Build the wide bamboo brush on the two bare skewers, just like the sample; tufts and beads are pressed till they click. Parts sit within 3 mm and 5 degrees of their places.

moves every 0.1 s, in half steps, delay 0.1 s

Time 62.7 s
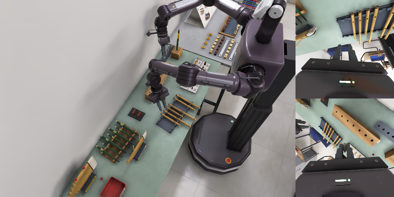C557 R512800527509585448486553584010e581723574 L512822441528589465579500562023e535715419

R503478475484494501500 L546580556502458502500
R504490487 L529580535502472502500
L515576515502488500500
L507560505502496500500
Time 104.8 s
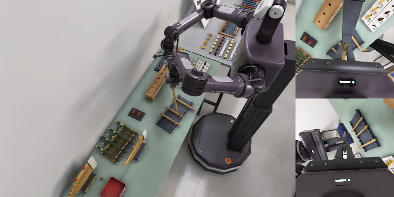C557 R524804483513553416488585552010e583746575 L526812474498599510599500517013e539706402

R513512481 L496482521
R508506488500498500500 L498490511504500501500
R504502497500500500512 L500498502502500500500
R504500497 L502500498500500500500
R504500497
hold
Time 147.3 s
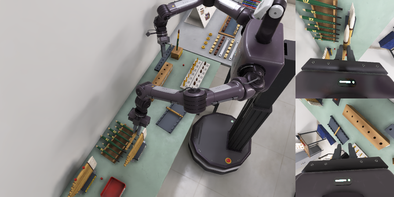C557 R512797523510579440483561578022e581723574 L471816396480590462589500453013e541719388

hold
hold
hold
L504496501
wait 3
L510498498
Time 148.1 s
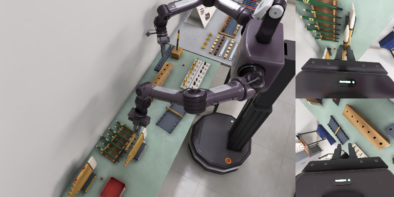C557 R512797523510579440483561578022e581723574 L471816396480590462589500454013e541719388

L518500496
L519502494
L519504492
L513508495
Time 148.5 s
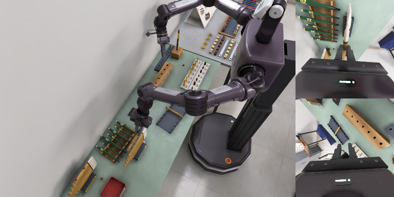C557 R512797523510579440483561578022e581723574 L474817395480590462589500454013e542719384

R504500501 L508510498e496514503
R504500501 L504510499e495522503
L502510500e495518505
L502508502e493516507
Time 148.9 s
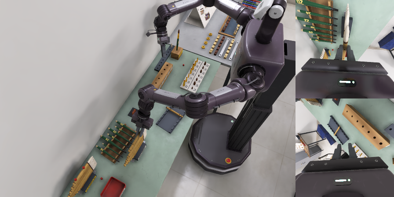C557 R512797523510579440483561578022e581724574 L475819395480590461589500454013e542722384

L504504501e493512507
Le494504509
L502498502
hold
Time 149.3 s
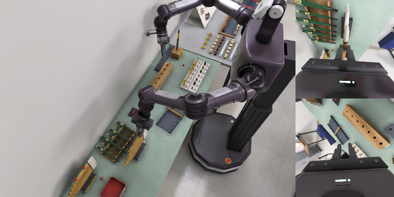C557 R512797523510579440483561578022e581723574 L475820395480590461589500454013e542722384

hold
L504506501
L504516501
L502524500
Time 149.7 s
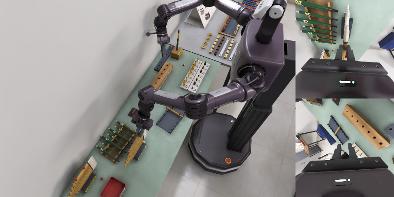C557 R512797523510579440483561578022e581723574 L475822395480590461589500454013e542723384

L502524502
L502518502e495526505
L504510501500500500510e496524503
hold
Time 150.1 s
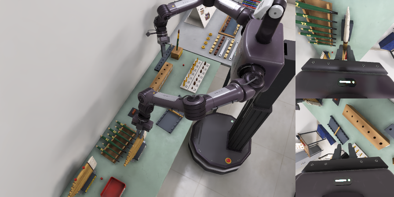C557 R512797523510579440483561578022e581723574 L475827395480590461589500454013e541727384

hold
hold
hold
L502498500
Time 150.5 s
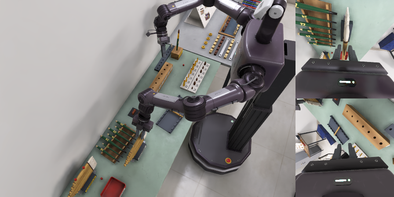C557 R512797523510579440483561578022e581723574 L475827395480590461589500454023e541727384

hold
hold
hold
R507502517504504499500 L502480502
R513506536512508498500 L502458502
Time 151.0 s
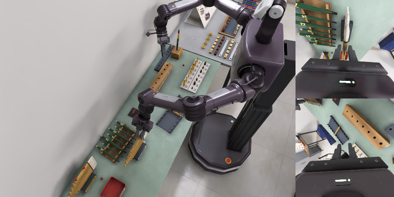C557 R512797524510580441484560579022e581723575 L474826395480590462589500454023e542727384

R519510566522514496500e512478508 L507430505500498500500
R522514589531520494500e515476511 L512412510500494500500
R525516605535524493500e517484515 L526420527500482500500
R528520611538526495500e520486516 L541442551500468500500e483466546
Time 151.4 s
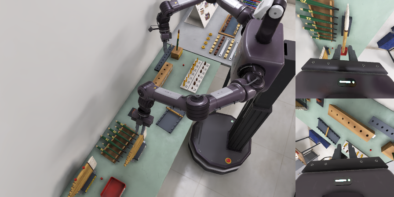C557 R516800539507589455496545589022e585720578 L476811396481590461590501457023e543721381

R525520615538528496500 L555470573500454498500e473456579
R525518615536528499500 L568490586498444498500e473452599
R527518615531522500500 L575498591498440500500e478462602
R527516615524518499500 L575504591500438500500e484474595
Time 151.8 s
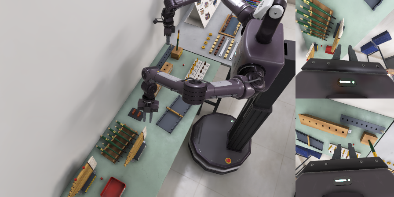C557 R521804564503598480517519597022e592717583 L489806412496590457600500492023e540712395

R529514615518514500500 L575518589500440500500e486490593
R529514613515512501500 L573534588500442500500e489502588
R526520609515510501500 L570554586502444498500e487528570
R524524601513510504500 L568566586502444500500e485548558
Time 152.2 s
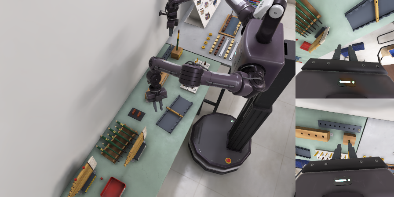C557 R528809593501600494528505596022e599718589 L507813435518590460591500541023e537710416

R519540576511508502500 L566570585502444500500e487554547
R514558550508504500500 L563570583502446500500e489562537
R507578523504502501500 L557574570500454500500e489570529
R503592505e478558492 L546578556500462500500e494572530
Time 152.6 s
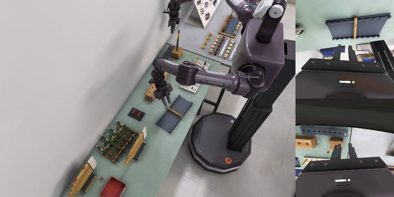C557 R531822606500600499532501595022e599724590 L521829453532590470568500573023e534723424

R502592498e475564489 L529580535502476500500
R503584495 L516576517502488500500
R501560496 L507558505
R503536495 L504536497
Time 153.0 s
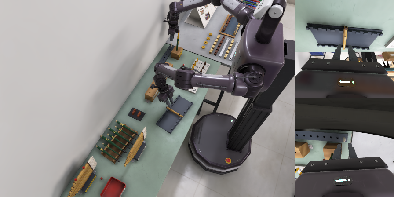C557 R531839606500600499532501595022e596733588 L525844458536590474559500581023e534733428

R503514495 L501516496
hold
hold
hold
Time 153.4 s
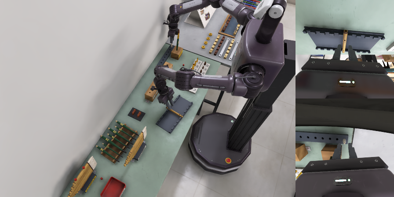C557 R531842606500600500532501595022e595736588 L524847458536590474559500581023e535737429

hold
hold
R501496496 L501500494
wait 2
L504498497
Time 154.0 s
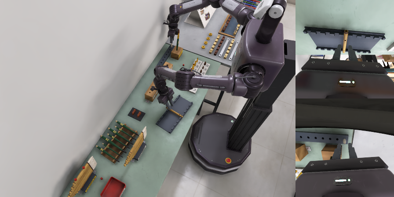C557 R531842605500600500532501595022e595736588 L524848458536590474559500581023e535737429

hold
R504504497 L504502497
R503514495 L504512497500498502500
R503530495 L504526497
R501548496 L502538498500500500500
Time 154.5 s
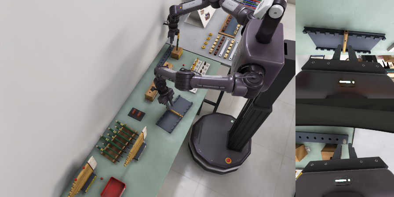C557 R531845605500600500532501595022e594738587 L525850458535590475558500581023e535739429

R504550497 L502538500
R502538498 L502530500
R504520497 L501516496
L503506495
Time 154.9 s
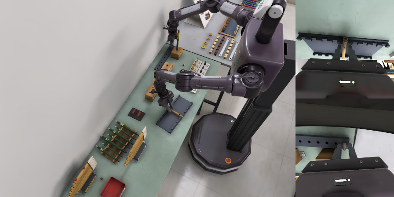C557 R531855605500600499532501595022e592744584 L524857458536590474559500581023e536744432

L504500497
hold
R502498498502500500478 L502498500500500500478
hold
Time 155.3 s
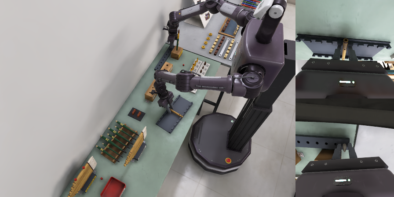C557 R531855605500600500532500595022e592744584 L525858458535590474559500581023e536744432

hold
L503498495
hold
hold
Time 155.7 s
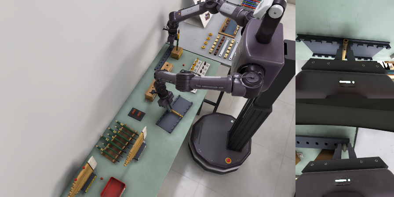C557 R531855605500600500532500595011e592744584 L525858458536590474559500581013e536744432

hold
hold
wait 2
R504480497 L502490498
R504458497 L502480498
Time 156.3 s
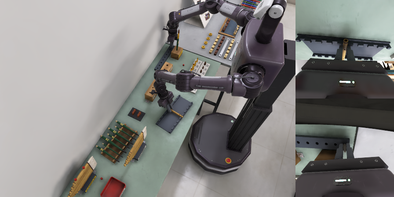C557 R531854605500600500532500595010e592743584 L524857458536590474559500581013e536744432

R502424498e507456513 L504466497
R504398497e515440515 L503454495
R504380497 L502448498
R503378495 L502448500502502502500
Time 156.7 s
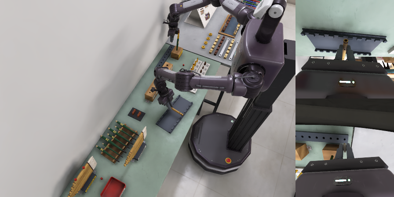C557 R531834605499600501532500595010e598731589 L525848458535590474559500581013e535737428

R500382488498500498500 L502452502503508505500
R496394472496498499500 L503458505505514507500
R490420441493494497500e485464487 L502464508508518509500
R484446411491492498500 L500468510510522510500
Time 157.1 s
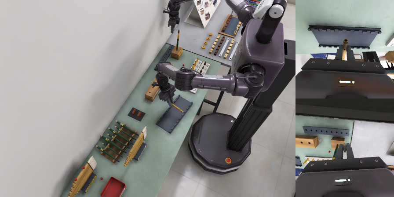C557 R530811599500600497530503595010e601721590 L525839460528593475566500575013e534729424

R478466390489490498500e467484476 L500470512513522512500
R475476376485488497500e461480469 L502468512513522512500
R475478373481486498500e459486467 L502468512512522510500
R475480374478484500500e459498469 L503468514512522510500
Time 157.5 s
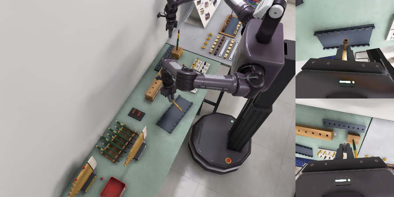C557 R524806577502599489522510597010e596717587 L525833462517596479577500564013e534724419

R477482376471480500500e462508471 L503468514512522510500
R477480376465474501500e458508465 L503468514514522509500
R477478376462472504500 L503468514514522507500
R477476376458470506500 L503468516514522507500
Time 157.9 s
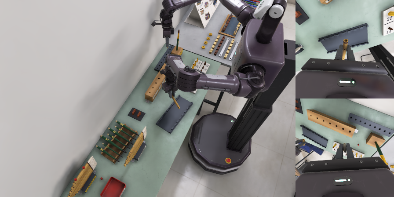C557 R518801546506593464503536593010e587718580 L525825466507599488588500548013e535716413

R484478377456472507500 L503468516514522507500
R491480375454478507500 L505468513516522507500
R508484374454486503500 L505466515515522505500
R524488377455492499500 L505466515515522505500e510480478
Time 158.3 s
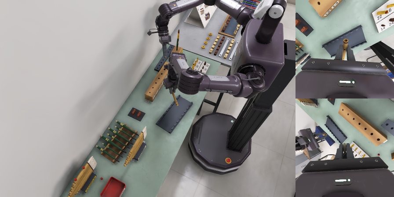C557 R515797519511576436486565575010e582726576 L525818470500600499595500533013e537712406

R536496383456496496500 L503470516515522505500
R539502390462500495500 L505472513513520504500
R533512408473502495500 L504478511511514502500
R522520428485502497500 L503486505506508501500
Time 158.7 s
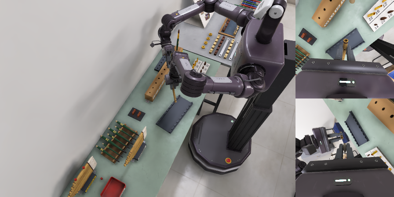C557 R521797497514558419486582556010e584737578 L526812473498600508598500519013e539709402

R513520453494502499500 L502494502
R509512474
R506506489
hold
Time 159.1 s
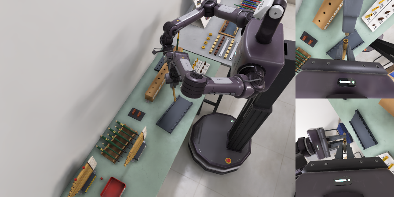C557 R523800488514553417488584552010e584744577 L526811473498599510599500517013e539708401

R504500499
hold
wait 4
R502500502 L502500502
hold
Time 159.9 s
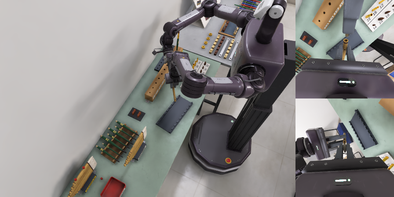C557 R523801488514554417488584552010e584745576 L526811473498599510599500517013e539708401

hold
hold
R503502493
R504504489500498500500
R505508483
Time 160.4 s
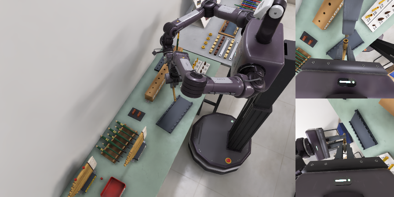C557 R523802487514554417487584552010e583745576 L526812474498599510599500517013e539709401

R506510480
R507510482
R505506487
R505502493498500500500
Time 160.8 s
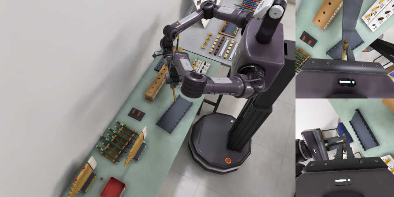C557 R524804483515554417487584552010e582747574 L526812473499599510599500517013e539709401

hold
hold
R507504493 L501494504502502502500
R509508484 L500490510505502503500
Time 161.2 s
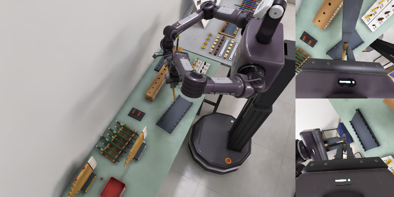C557 R524804483514553416487585551010e583748574 L526811474498599510599500517013e539708401

R511510484500498498500 L497486515507502503500
R513510481 L496480523509502502500
R515512481
R515512481
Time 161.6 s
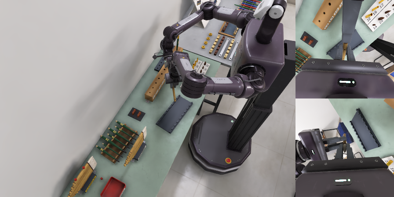C557 R524804482515553416487585551010e582748574 L526811474498599510599500516013e539709401

hold
hold
R508506488502498500500 L498490511507500503500
R503502495502500500512 L502498500502500502500
R502502498 L504500497500500500500
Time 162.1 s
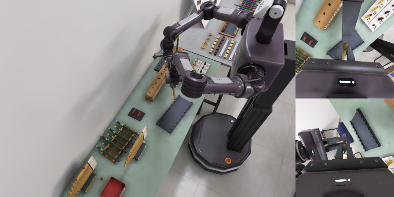C557 R524804482515553416487585551010e582748574 L526811474498599511599500516013e539709401

hold
L502498500
R502498502500500500503 L502498498
R501488514e498486502 L503500493
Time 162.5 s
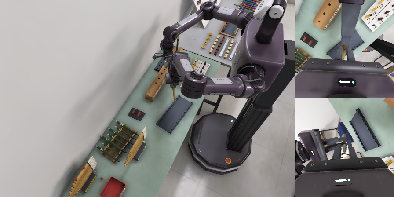C557 R524805482515553417487585552025e582748574 L526811473498599511599500516013e539709400

R498478531e502476510 L501504485498500500500
R497470556504502501500 L489504467494504499500
R499470576512502500500 L475502444485510497500e504490497
R508482580524504497500 L453498420477518496500e503488504
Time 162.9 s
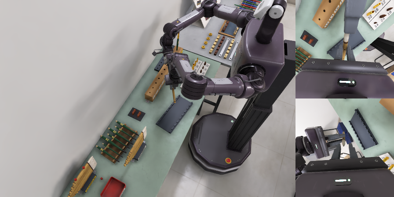C557 R523800491514555418488583554025e585741578 L524812468499600507599500514013e540708399

R521500575534506497500 L437494398471524498500e499498506
R529516572542508498500 L429492388467526498500
R532522569547510499500 L426490384465526501500
R534524569547512499500 L422490385466528505500
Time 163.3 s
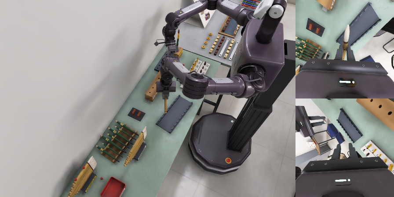C557 R527800506512572432492569572025e589735583 L511812449500599488600499498013e540707399

R533524571547512501500 L420490387469528506500e498488523
R533524573547514501500 L421492389475528505500e498498511
R535526575545516501500e512468508 L419494390481528506500e498516488
R541538582539518500500e521472512 L421500389485528505500e498532468
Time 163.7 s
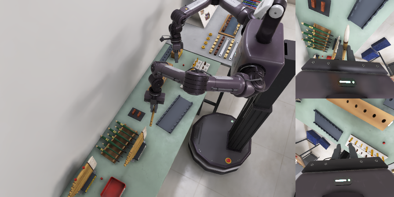C557 R534806522506592461501540592025e593729586 L493810425493594467597500478013e540704401

R544548587533518502500e528490519 L424506393487526507500e498544460
R548558597529520500500e535508524 L433516407491524506500e498548462
R551564600527522501500e540518525 L447522429496520503500e498552468
R547570591523522502500e537522521 L467522456498512502500e495544483
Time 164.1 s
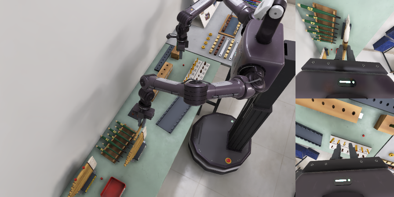C557 R544818544502599488517512598025e604727592 L474812400482590461590499457013e541715390

R540572576517518503500 L485518478e495530495
R527576552513512502500 L497510495498502502500
R516580527506506501500
R508580509
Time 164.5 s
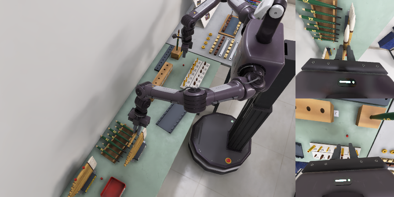C557 R552835559501600499529501596025e607733594 L471816396480590461589500454013e540718388

R502574502 L502498500
R502552498
R502528498
R502512500
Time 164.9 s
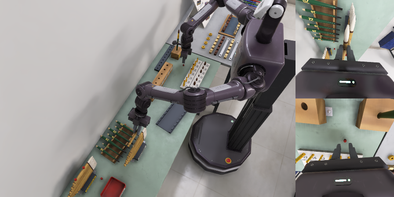C557 R552849559501600499529500596025e605739593 L471816396480590461589500454013e540718388

R502506500
hold
hold
hold
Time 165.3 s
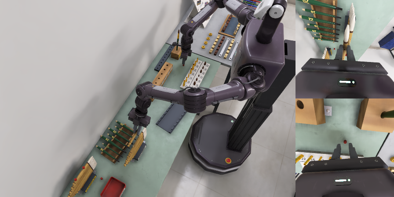C557 R552851559500600499529500596025e604740593 L471816396480590461589500454013e540718388

L509500496
L515500493502500500500e504512487
L516502491e505512485
L518506490e502514489
L513508495
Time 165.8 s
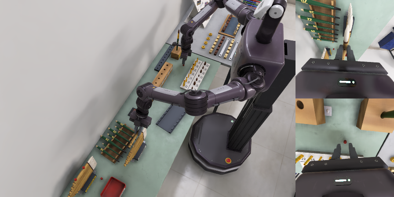C557 R552851559500600499529501596025e605740593 L473817395480590462589500454013e542720384

L507510496
L504512499
L502512500
L502508500
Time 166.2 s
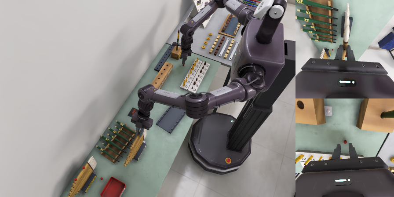C557 R552851559500600499529501596025e605740593 L474819394480590462589500454013e542721384

L504504499
hold
hold
hold
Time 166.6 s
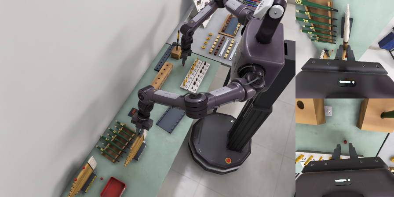C557 R552851559500600499529500596025e605740593 L475820394480590462589500454013e542722384

R502506502502502500500 L502506500
R502518502 L502512500e493518507
R502532502 L502514502e495520505
R502540502 L502512500e495518505
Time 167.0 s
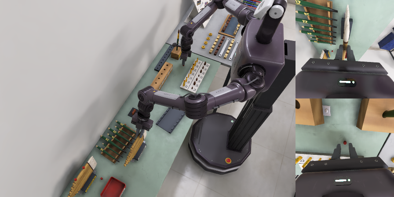C557 R552855559501600500530499596025e603742592 L474823394480590462589500454013e542724384

R502534502500500502500 L502506500e495510507
R502522502 Le497508505
R504510501
R502502500
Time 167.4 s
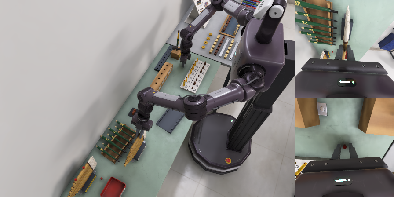C557 R552861560500600500530500596025e602744591 L474824394480590462589500454013e542726383

hold
R502498500500500500475 L502498500500500500510
hold
hold
hold
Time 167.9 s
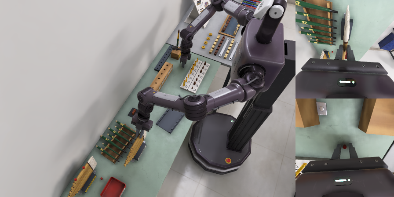C557 R552861560500600500530500596018e602744591 L474824394480590462589500454022e542726384

hold
hold
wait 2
R502482500 L504480499498500500503
R502460500 L504460499
